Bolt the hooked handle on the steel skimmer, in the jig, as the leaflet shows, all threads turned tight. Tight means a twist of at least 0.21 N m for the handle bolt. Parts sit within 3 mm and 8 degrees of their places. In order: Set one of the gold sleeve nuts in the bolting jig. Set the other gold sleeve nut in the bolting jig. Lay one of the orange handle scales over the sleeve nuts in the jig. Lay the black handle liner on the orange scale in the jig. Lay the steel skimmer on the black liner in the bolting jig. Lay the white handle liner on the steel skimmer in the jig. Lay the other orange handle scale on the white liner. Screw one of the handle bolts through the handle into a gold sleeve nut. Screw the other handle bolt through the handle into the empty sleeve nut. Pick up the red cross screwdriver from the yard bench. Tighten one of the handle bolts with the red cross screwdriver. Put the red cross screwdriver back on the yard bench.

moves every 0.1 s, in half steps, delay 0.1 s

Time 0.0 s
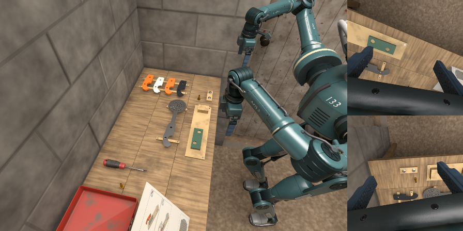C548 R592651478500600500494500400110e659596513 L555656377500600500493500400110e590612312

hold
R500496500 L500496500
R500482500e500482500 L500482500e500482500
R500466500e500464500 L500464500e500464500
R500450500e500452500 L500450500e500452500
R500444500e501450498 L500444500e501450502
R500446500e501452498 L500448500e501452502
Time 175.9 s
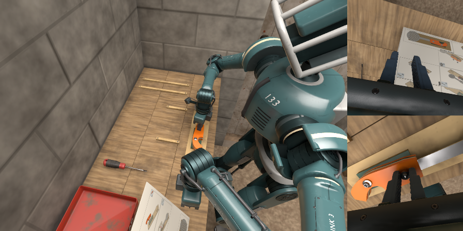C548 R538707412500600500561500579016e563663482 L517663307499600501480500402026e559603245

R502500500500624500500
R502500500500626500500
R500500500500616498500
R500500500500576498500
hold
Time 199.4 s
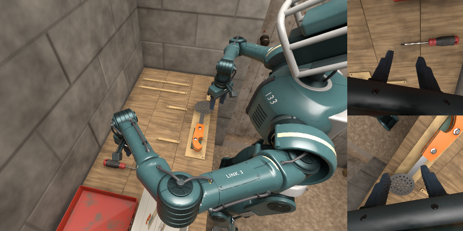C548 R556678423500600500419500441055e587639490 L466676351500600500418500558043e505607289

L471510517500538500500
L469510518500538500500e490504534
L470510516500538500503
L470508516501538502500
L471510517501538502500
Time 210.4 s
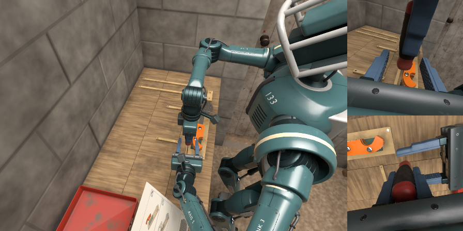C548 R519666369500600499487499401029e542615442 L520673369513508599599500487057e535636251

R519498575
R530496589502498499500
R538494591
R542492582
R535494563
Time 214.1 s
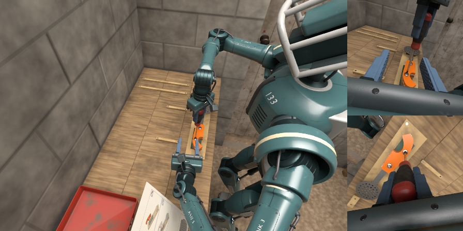C548 R531670396501600499415500448029e554619468 L520674369513508599599500487057e535636251

R501508502502588499500
R501508502501584497500
R499508503501566497500
R500500500500492500500
hold
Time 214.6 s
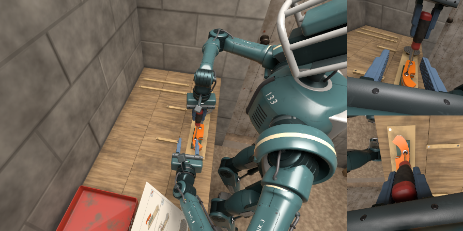C548 R531670396500600499400500507029e554619468 L520673369513508599599500487057e535636251

hold
hold
hold
R500492500
R501482502500496500500
R504478511500480500500
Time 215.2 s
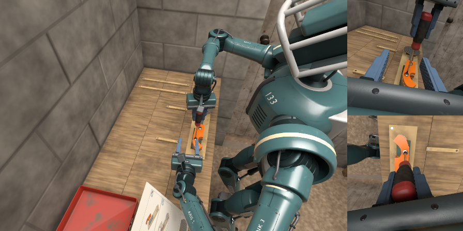C548 R531669396500600499400500493029e554618468 L520673369513508599599500487057e535636251

R509484523500460500500
R516490542501434502500
R523494554501416502500
R525498557501406502500
R522500552500406500500
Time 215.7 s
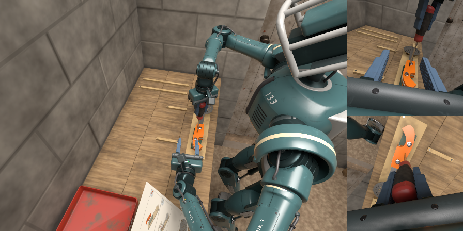C548 R535666405500600499417499445029e562618477 L520673369513508599599500487057e535636251

R515500540500422500500
R511500526502444499500
R505500513502468499500
R503500505
hold
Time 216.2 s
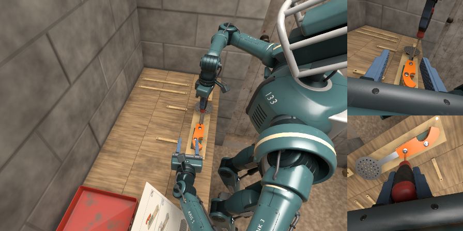C548 R538666413500600500456500410029e567618481 L520673369513508599599500487057e535636251

hold
R500504500
R500508500498500501500
R500510500
R500510500
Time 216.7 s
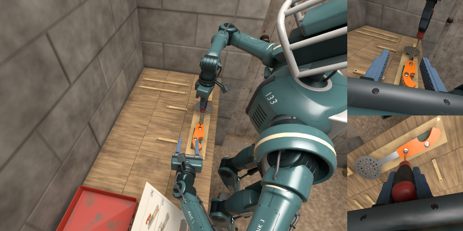C548 R538667413500600500456500410029e568619482 L520673369513508599599500487057e535636251

R499512498
R500512500
R500510500
R500508500
R500506500
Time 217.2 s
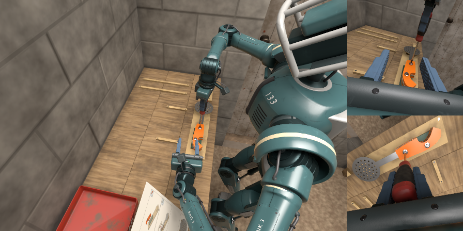C548 R538670413500600499456499410029e568621482 L520673369513508599599500487057e535636251

hold
hold
R500506500500534500500e501494502
R500510500500568500500
R500510500500586500500
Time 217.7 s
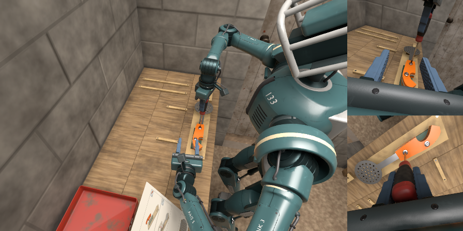C548 R538670412500600499437500422029e568620482 L520673369513508599599500487057e535637251

R498510501499584498500
R498510501499566498500
R500510500500546500500
R500500500500490500500
R498500501
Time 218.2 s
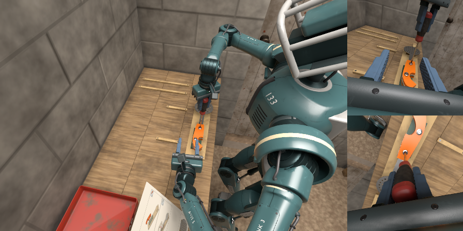C548 R538670412500600499411500453029e568620482 L520674369513508599599500487057e535637251

hold
hold
hold
R500492500
R499482498
R492478486501488502500
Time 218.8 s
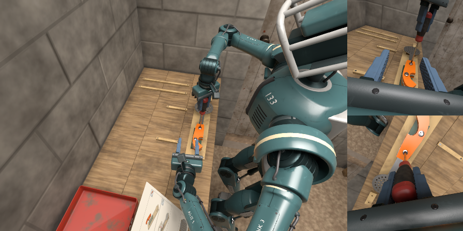C548 R538669413500600499414500448029e568619482 L520673369513508599599500487057e535637251

R483482468503474501500
R471490443503456501500
R459496424501444502500
R455500413498438501500
R454500411498438501500
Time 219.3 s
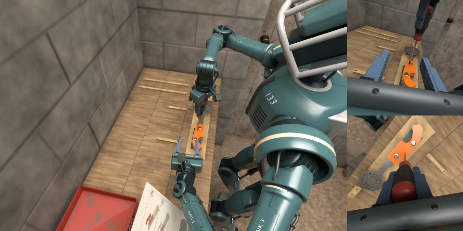C548 R531666400500600500436500423029e555618468 L520673369513508599599500487057e535637251

R454500408500438500500
R458500406501440502500
R466500408499452503500
R474498418498464501500
R483498436498480501500
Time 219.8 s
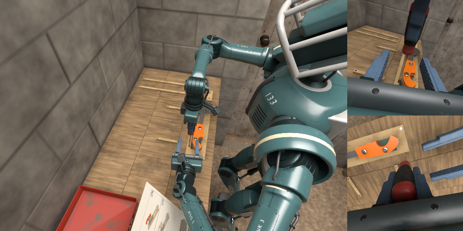C548 R521666376500600501481501402029e543618445 L520673369513508599599500487057e535637251

R489500455
R496500477
hold
hold
hold
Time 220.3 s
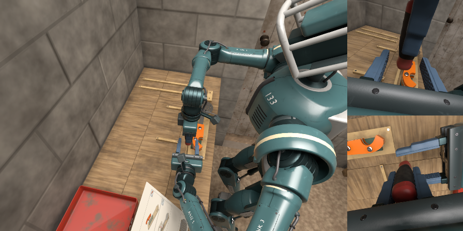C548 R519666368500600500487500401029e541617440 L520673369513508599599500487057e535637251

L500500500500500500460
L500500500500500500460
L500500500500500500460
L500500500500500500468
hold
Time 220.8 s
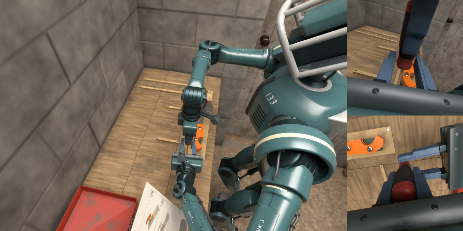C548 R519666368500600500487500401029e541617440 L520673369513508599599500487027e535637251

hold
hold
hold
R500500500500500500527
hold
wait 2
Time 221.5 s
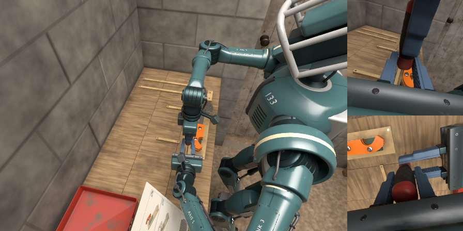C548 R519666368500600500487500401043e541617440 L520674369513508599599500487027e535637251

hold
hold
hold
hold
R500480500
R500456500
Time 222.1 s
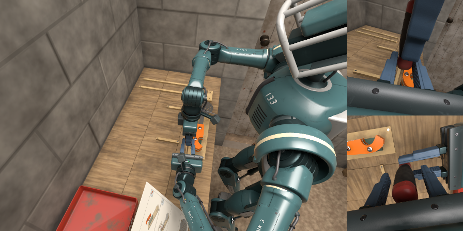C548 R519665368500600500487500401056e541617440 L520674369513508599599500487027e535637251

R501430502
R504420511
R515434537500494500500
R527458568500486500500e524464563
R535482589500484500500e536470588 L498506501495494496500
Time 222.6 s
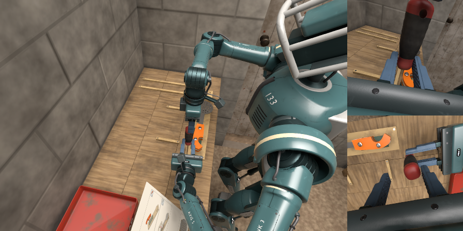C548 R522649375500600500491500400056e544608446 L520674369513508599599500487027e535637251

R539494593500484500500e543484591 L498510501488490491500
R541500592502482499500 L497516499481484488500
R538500591502482499500 L495520499477480486500
R536502588502484499500 L493522500475476482500
R534502580500486500500 L492522498474476480500
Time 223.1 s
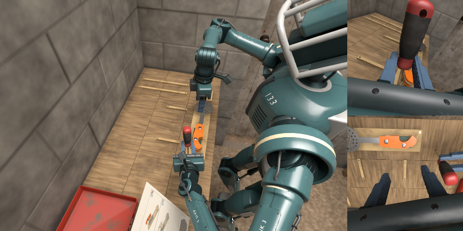C548 R532648399499600500507500400056e556607469 L519678369500523597599488503027e536634250

R525500562499488498500 L492522498474476480500
R518500543501492497500 L492522498475478482500
R508500521502496499500 L492520498475478482500
L492520495475476482500
R500500500 L492522495474476483500
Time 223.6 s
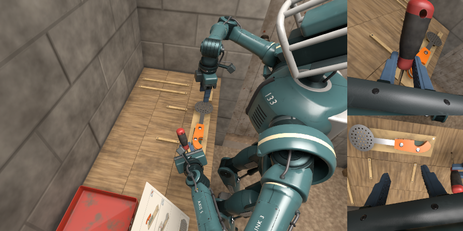C548 R536648409500600500513500401056e563609477 L517683368486546588593475528027e531627252

L492522495473478481500
L492520495474478480500
L492518495475476482500
L492518495475476482500
L488518496474476483500
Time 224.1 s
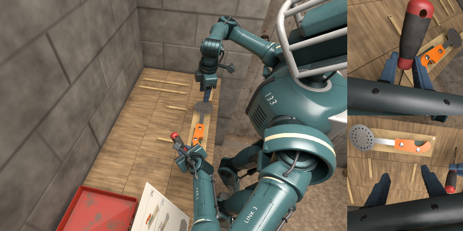C548 R536648409500600500513500401056e563609477 L515689367479567571580470553027e523624259

L471530494473478481500
L450542495475478482500
L425546496475476482500e461488547
L406540495474476480500e461488556
L395532495474476480500e460476561
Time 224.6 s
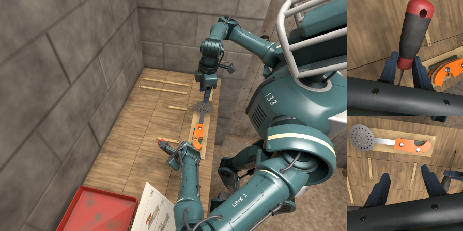C548 R536648409500600500513500401056e563609477 L500699365479585548561473574027e513621271

L391528498475476482500e461478568
L390526496474476483500
L392526495474476480500
L394528494474476480500
L396526494475476482500
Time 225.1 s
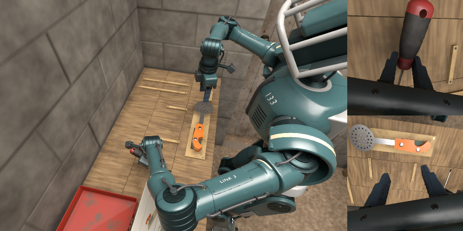C548 R536648409500600500513500401056e563609477 L471706364487596523540484590027e504619290

L402522496476478484500
L409522496477480486500
L422524495481482488500
L437530496485484490500
L449534496488488491500
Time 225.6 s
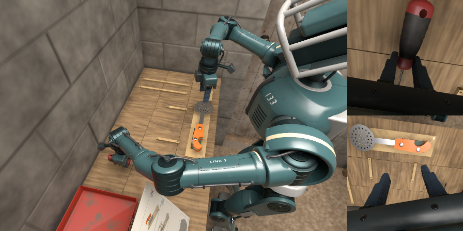C548 R536648409500600500513500401056e563609477 L449712363498600504523497597027e501628314

L468534498492492495500
L485532498
L493520497
L498508497
hold
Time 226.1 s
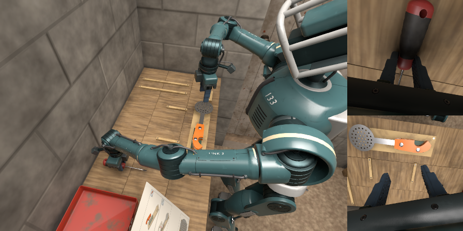C548 R536648409500600500513500401056e563609477 L445719363500600500520500598027e503636325

hold
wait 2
L500500500500500500520
hold
hold
L500500500
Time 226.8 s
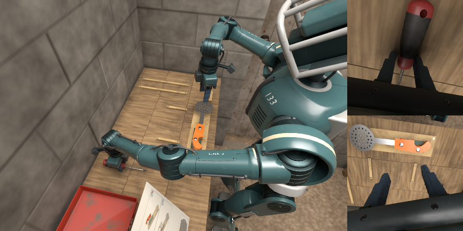C548 R536648409500600500513500401056e563609477 L445718363500600500520500598041e503635325

hold
hold
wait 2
L500476500
L500450500e488462479
L497424499e486444473
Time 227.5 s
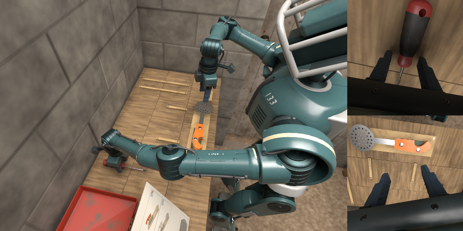C548 R536648409500600500513500401056e563609477 L445714363500600500520500598047e502632322

L500418500e489442474
L500428500
L500450500
L499474498
hold
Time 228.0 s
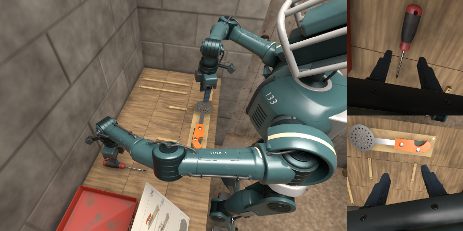C548 R536648409500600500513500401056e563609477 L445699363500600500520500598047e501622317

hold
hold
hold
hold
hold
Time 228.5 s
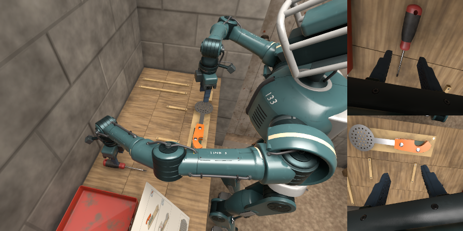C548 R536648409500600500513500401056e563609477 L445699363500600500520500598047e501622317

hold
hold
hold
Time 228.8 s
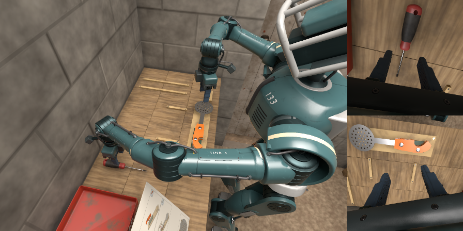C548 R536648409500600500513500401056e563609477 L445699363500600500520500598047e501622317

hold
hold
hold
hold
hold
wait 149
done
